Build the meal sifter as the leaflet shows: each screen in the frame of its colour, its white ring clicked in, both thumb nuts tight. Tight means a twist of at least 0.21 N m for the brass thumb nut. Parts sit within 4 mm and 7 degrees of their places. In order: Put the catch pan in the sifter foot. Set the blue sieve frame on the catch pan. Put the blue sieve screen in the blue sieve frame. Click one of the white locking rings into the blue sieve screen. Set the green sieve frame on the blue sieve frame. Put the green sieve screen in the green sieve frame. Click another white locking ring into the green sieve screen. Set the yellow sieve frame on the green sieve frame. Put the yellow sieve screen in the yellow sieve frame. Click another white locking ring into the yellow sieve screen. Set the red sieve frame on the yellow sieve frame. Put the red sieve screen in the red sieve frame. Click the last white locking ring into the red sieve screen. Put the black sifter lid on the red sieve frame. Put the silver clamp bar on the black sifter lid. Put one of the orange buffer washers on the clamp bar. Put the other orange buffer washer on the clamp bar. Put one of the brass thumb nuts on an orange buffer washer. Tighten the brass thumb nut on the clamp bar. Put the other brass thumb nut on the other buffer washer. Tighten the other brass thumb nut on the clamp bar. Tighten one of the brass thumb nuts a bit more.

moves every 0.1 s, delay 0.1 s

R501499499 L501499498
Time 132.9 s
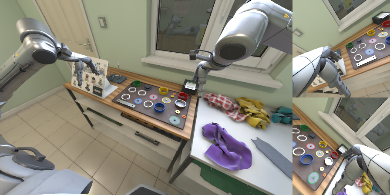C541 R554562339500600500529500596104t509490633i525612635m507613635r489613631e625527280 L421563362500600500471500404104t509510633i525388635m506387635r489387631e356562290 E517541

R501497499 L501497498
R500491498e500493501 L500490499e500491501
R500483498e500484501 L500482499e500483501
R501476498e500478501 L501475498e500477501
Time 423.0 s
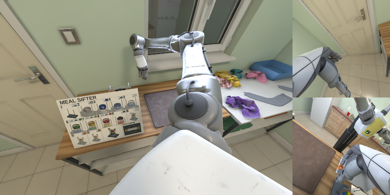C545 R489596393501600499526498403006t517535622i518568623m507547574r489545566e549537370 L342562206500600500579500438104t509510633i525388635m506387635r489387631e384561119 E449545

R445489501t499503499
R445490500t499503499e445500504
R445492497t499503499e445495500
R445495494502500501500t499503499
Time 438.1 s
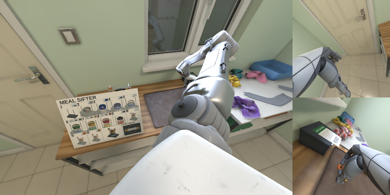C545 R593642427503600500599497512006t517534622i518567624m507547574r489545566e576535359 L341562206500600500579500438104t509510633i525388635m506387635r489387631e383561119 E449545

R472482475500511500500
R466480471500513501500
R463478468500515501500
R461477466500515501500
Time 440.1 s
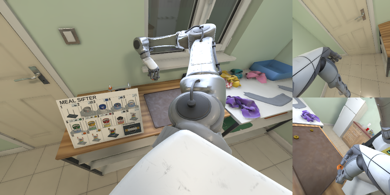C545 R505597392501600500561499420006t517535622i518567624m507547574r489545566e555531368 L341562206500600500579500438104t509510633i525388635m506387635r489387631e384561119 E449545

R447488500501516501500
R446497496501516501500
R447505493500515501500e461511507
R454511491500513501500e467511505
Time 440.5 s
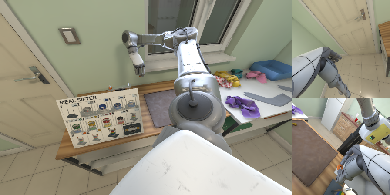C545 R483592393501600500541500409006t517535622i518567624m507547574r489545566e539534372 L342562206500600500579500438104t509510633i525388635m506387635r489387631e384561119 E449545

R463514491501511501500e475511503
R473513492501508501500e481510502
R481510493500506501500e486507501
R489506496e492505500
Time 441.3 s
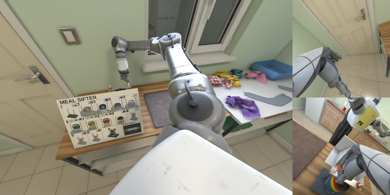C545 R463599388500600500522500402006t517535622i518567624m507547574r489545566e526540374 L342562205500600500579500438104t509510633i525388635m506387635r489387631e384561119 E449545

hold
R501499499
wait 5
R501503499
R501506499
R501506500
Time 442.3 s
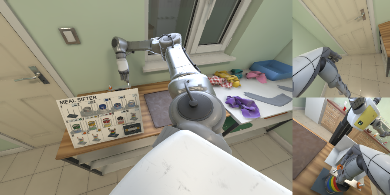C545 R463600388500600500522500402006t517535622i518567624m507547574r489545566e527540374 L342562205500600500579500438104t509510633i525388635m506387635r489387631e384561119 E449545

R501504500
R501503499
R501503499
R501503499
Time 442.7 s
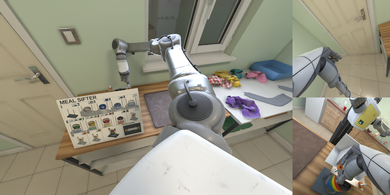C545 R463602388500600500522500402006t517535622i518567624m507547574r489545566e526541374 L342562205500600500579500438104t509510633i525388635m506387635r489387631e384561119 E449545

R501503499
hold
hold
hold
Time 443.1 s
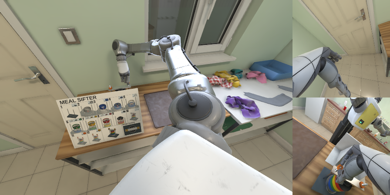C545 R463603388500600500522500402006t517535622i518567624m507547574r489545566e526541374 L342562205500600500579500438104t509510633i525388635m506387635r489387631e384561119 E449545

hold
hold
R502499499
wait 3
R501504500
R501508500
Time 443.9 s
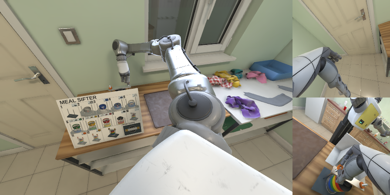C545 R463603388500600500522500402006t517535622i518567624m507547574r489545566e527541374 L342562205500600500579500438104t509510633i525388635m506387635r489387631e384561119 E449545

R501510499
R501510499
R501508499
R501506499
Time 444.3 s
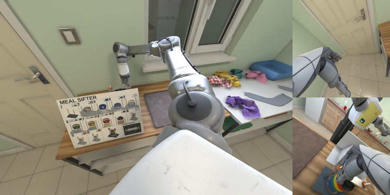C545 R463607388500600500522500402006t517535622i518567624m507547574r489545566e526543374 L342562205500600500579500438104t509510633i525388635m506387635r489387631e384561119 E449545

hold
hold
hold
Rt500502500i500499500
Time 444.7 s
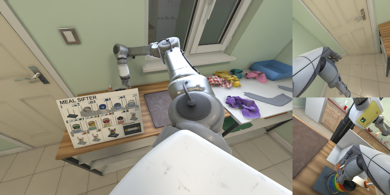C545 R463609388500600500522500402006t517535622i518567624m507547574r489545566e526544374 L342562205500600500579500438104t509510633i525388635m506387635r489387631e384561119 E449545

Rt500500499i500499500
Rt500499500i500501500
hold
Rt500499500i500501499
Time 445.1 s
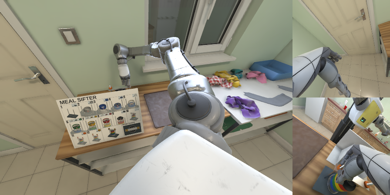C545 R463609388500600500522500402007t517534622i518568624m507547574r489545566e526544374 L342562205500600500579500438104t509510633i525388635m506387635r489387631e384561119 E449545

Rt500498500i500502500
Rt499496500i499504500
Rm500500501r500500501
Rm500500504r500499503
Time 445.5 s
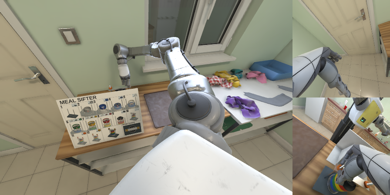C545 R463609388500600500522500402011t517532622i518570624m507547574r489545566e526544374 L342562205500600500579500438104t509510633i525388635m506387635r489387631e384561119 E449545

Rm500500505r500499504
R501498500t500499500
R501495500m500501502r500500502
R501487499m500501501
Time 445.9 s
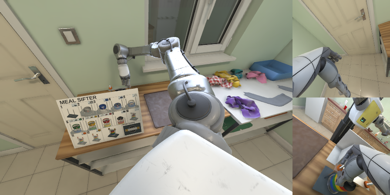C545 R463609388500600500522500402014t516529622i517573624m507546579r489544570e526544374 L342562205500600500579500438104t509510633i525388635m506387635r489387631e384561119 E449545

R501475499r500500501
R501470499m500500501
R501474499
R501482499
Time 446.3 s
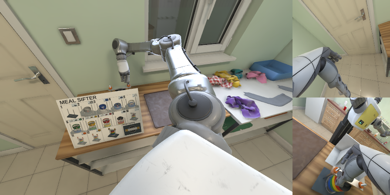C545 R463600388500600500522500402015t516529622i517573624m507547580r489544571e527540374 L342562205500600500579500438104t509510633i525388635m506387635r489387631e384561119 E449545

R501488500
R501493500
hold
hold
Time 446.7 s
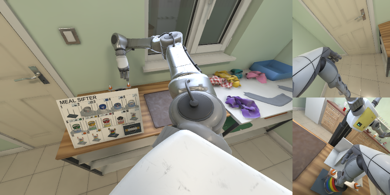C545 R463595388500600500522500402015t516529622i517573624m507547580r489544571e527538373 L342562205500600500579500438104t509510633i525388635m506387635r489387631e384561119 E449545

hold
Rt500499501i500502501m500500501
Rt498493507i499510508m499501510
Rt496480512i502524512m498515537
Rt494468510i506533509m499539550
Rt495470504i509528502m500560542
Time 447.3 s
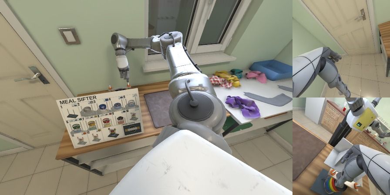C545 R463595388500600500522500402029t514521629i517584632m506548594r489544571e527538373 L342562205500600500579500438104t509510633i525388635m506387635r489387631e384561119 E449545

Ri506514499m501545520
Ri503505499m501527503
Rt499496499i501502500m501512499
hold
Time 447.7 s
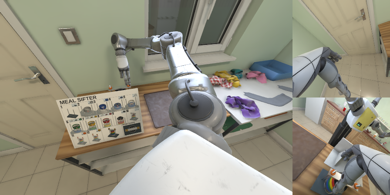C545 R463595388500600500522500402100t509492633i525611635m506605636r489544571e527538373 L342562205500600500579500438104t509510633i525388635m506387635r489387631e384561119 E449545

hold
hold
R513493499500499500500
R527488499500498500500
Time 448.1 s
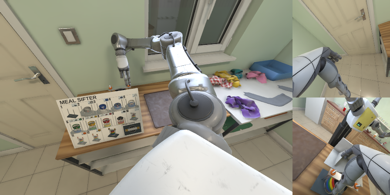C545 R463595388500600500522500402104t509490633i526613635m507612635r489544571e527538373 L342562205500600500579500438104t509510633i525388635m506387635r489387631e384561119 E449545

R541484498500498500500
R550484498500498500500t501504501i500498501m500497501
R554489498500498500500t501508501i500495501m500494501
R555496499499498500500t502510501i500492501m500490501
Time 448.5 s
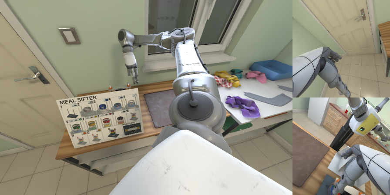C545 R478589388500600501525501403104t509490633i526612635m507612635r489544571e541533372 L342562205500600500579500438104t509510633i525388635m506387635r489387631e384561119 E449545

R554505499t502510500i500490500m500489500
R553512499t502510500i500490500m500489500
R553516498t502510500i500491500m500489500
R553518498t502510500i500491500m500489500
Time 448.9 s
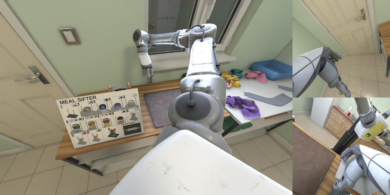C545 R501591388499600500526500404080t511503634i526600636m507599636r489544571e559530366 L342562206500600500579500438104t509510633i525388635m506387635r489387631e384561119 E449545

R552518498t502511500i500490500m500489500
R551518498t502510500i500491499m500489499
R551519498t501509500i500490499m500495499
R551519498t500502500i500495500m500495500
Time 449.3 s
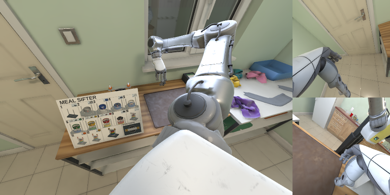C545 R523599388500600500526500404055t513516634i525588636m507585636r489544571e573526359 L341562206500600500579500438104t509510633i525388635m506387635r489387631e384561119 E449545

R551518498t500502500i500495500m500497500
R551518498i500499500m500499500
R551519498t500504500i500498500m500499500r500500498
R551519498t500501500i500498500r500500501
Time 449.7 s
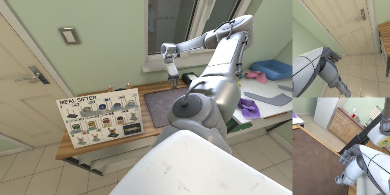C545 R544608387500600499526499404045t514520634i525582635m507580635r489544571e581523352 L341562206500600500579500438104t509510633i525388635m506387635r489387631e384561119 E449545

R551518498t500503500m500498500r500499500
R551518498t500504500i500498500m500497500r500500498
R551518498t500501500i500499500m500499500r500500501
R551518498t500499500m500501500r500500501
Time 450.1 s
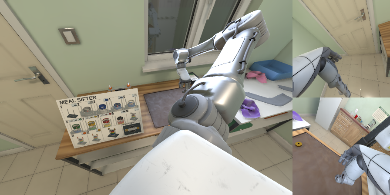C545 R566616387500600499526499404041t514523634i525580635m507579635r489543570e585520348 L341562206500600500579500438104t509510633i525388635m506387635r489387631e384561119 E449545

R551518498
R550518498
R551519497
R551519497
